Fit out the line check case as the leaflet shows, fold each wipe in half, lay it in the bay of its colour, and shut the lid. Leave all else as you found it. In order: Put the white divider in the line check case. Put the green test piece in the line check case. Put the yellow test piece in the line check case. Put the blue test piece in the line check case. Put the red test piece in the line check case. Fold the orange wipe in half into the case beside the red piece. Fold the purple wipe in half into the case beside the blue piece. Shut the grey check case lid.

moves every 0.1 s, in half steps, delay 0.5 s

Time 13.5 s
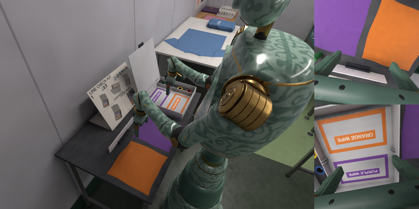C541 R538704523500600499464499407110e592651476 L491701427500600501465501406110e536646369

hold
R502500501502498500500
R505500513507492494500
R514498532517482485500
R522492556529470474500
R530484579538460462500
R536470602548450451500e497486538
R539446622556440437500
R536416635563434421500
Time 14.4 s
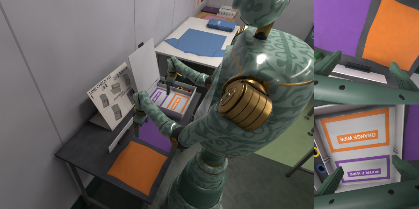C541 R539704526505600505471507405110e592651478 L491701427500600501465501406110e536646369

R525382644570430407500
R510350640576430391500
R488326618581438377500e511462561
R466314587584448366500e516456564
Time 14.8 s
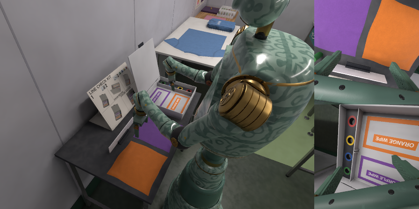C541 R546698547530584545516542411110e592648486 L491701428500600501465501406110e536646369

R443318551589458359500e520452563
R427344514594470357500e523452558
R420380483601480360500e526450555
R424426461603488367500e527450551
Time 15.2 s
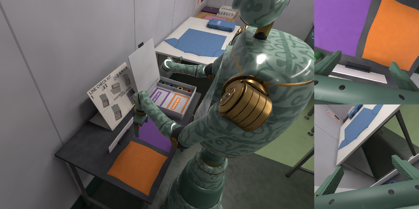C541 R549668577535515592586534462110e594641499 L491701428500600501465501406110e536646369

R439472453604494377500e530450544
R460512454600496389500e529452540
R482542461594496405500e527454533
R502556473583494420500e521460526
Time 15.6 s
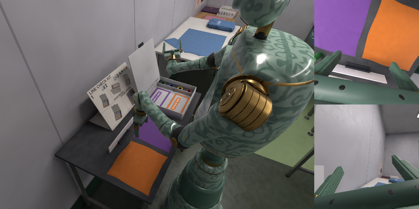C541 R534634582483439577584450479110e598630512 L491701428500600501465501406110e536646369

R517558485570494433500
R523550494555494447500
R522538497538496464500
R514522499522496480500
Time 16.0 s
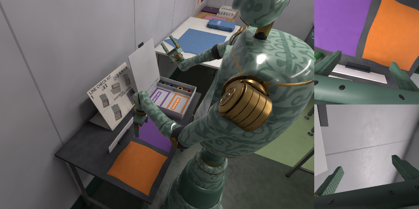C541 R525635573425439526531433433110e604620521 L491701428500600501465501406110e536646369

R506508499508498492500
hold
hold
hold
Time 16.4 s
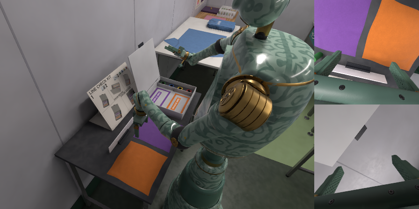C541 R529645572405468503511459410110e609614524 L491701428500600501465501406110e536646369

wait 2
R496502493502498500500
R486508479507494496500
R474518455517486492500
R462526431526480489500
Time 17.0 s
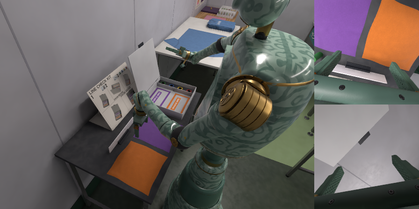C541 R529647571404472501510462408110e609614524 L491701428500600501465501406110e536646369

R455534408536472487500
R454542388546464487500e474494504
R455550369555456488500e468492504
R463556352564446492500e467494502
R478560345574438500500e466494502
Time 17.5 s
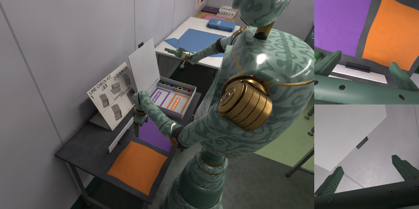C541 R525650565403476491516470406110e607614524 L491701428500600501465501406110e536646369

R494564345581430509500e463490501
R513568353587420518500e459488502
R529570367590412529500e457482502
R541570393586406538500
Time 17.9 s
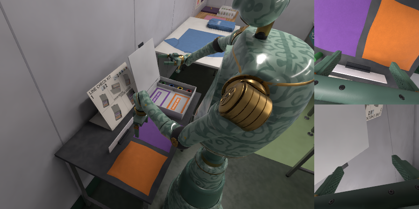C541 R515660539409494459541502409110e602613524 L491701428500600501465501406110e536645369

R548568420583398545500
R549564449581390552500
R542556477576386555500
R530546503567386555500
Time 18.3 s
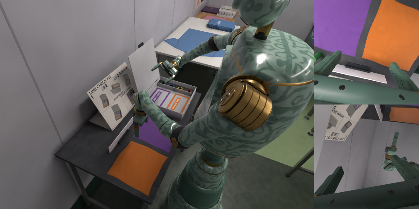C541 R515674507442525422576551459110e594611525 L491701428500600501465501406110e536646369

R516536523561386553500e454468499
R500526535555386548500
R488514542548392544500
R477504541543398539500
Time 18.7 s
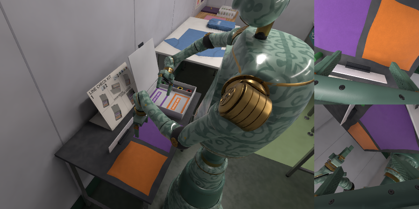C541 R525688491489562423545573552110e585607525 L491701428500600501465501406110e536646369

R470494538539410532500
R467490533533420525500
R469488526528432520500
R474486519522446515500
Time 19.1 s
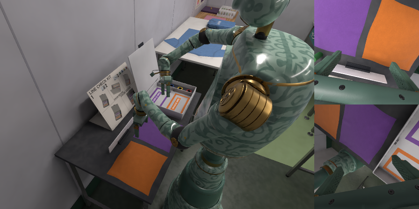C541 R527696496510590458458542581110e577600524 L491701428500600501465501406110e536645369

R481488513515464511500
R489494507510480506500
R494496501504492501500
R498498500500498500500
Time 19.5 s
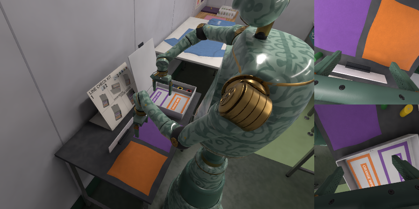C541 R521695504506599489410510542110e573594524 L491701428500600501465501406110e536645369

R502500500
hold
hold
hold
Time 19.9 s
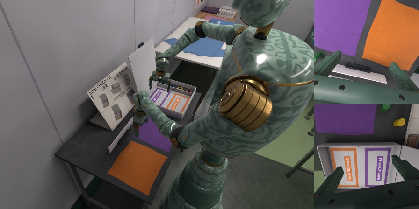C541 R517693507500600500402500519110e571592524 L491701428500600501465501406110e536645369

hold
R500498500
Re500504502 Le502508501
R500500500
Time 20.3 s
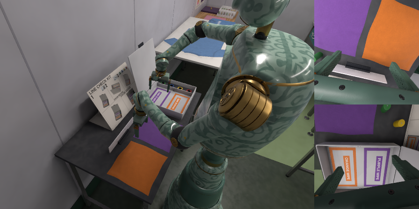C541 R517693507500600500402500519110e572592524 L491701428500600501465501406110e536646369

hold
hold
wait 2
L498498500500502502500
L493494504503510503500
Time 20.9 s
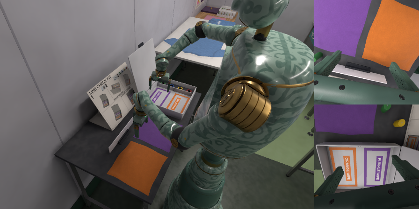C541 R517693507500600500402500519110e572593524 L491701428500600501465501406110e536647369

L486488510505520505500e477494489
L477484516506532509500e462490481
L471484517507544513500e451486475
L468484514507554513500e443482469
L469486508505564513500e435474463
L468494494501570512500e427466454
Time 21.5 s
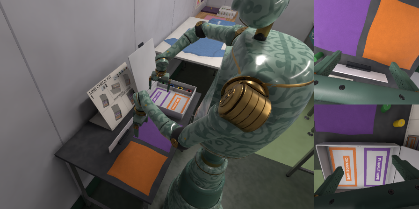C541 R517693507500600500402500519110e572593524 L490700428499600502460501408110e534646368

L467502475497574511500e423456447
L466510453494572508500e423448441
L464516429490570502500e426440434
L460522405487564499500e433434430
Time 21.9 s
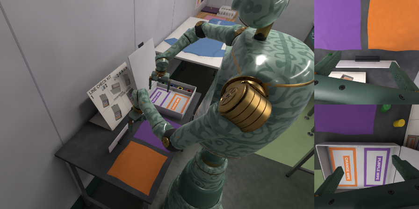C541 R517693507500600500402500519110e572593524 L484696432491599509431500428110e522642362

L457522383487558497500e440430426
L456520365486550493500e450426424
L458514354487540491500e460426423
L459508351489532490500e472428427
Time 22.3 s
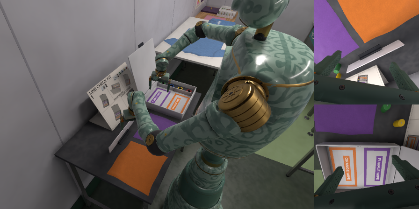C541 R517693507500600500402500519110e572593524 L476697425488599511404491475110e506631349

L465502358492524492500e481436433
L472498369494516493500e489442439
L479496384497510495500e495452448
L486494401499506494500e500458457
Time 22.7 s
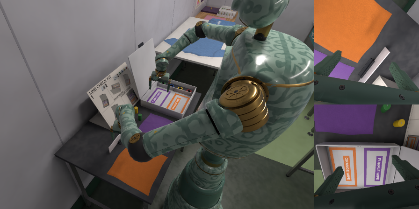C541 R517693507500600500402500519110e572593524 L467702400493600505402492517110e495616333

L491494424e502470467
L494496450500502498500e503482479
L498498476
L500498492
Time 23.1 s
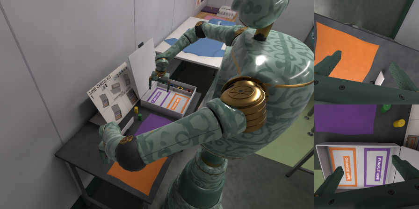C541 R517693507500600500402500519110e572593524 L459703371498600501406498533110e492603320

hold
hold
R502498500 L500498500
hold
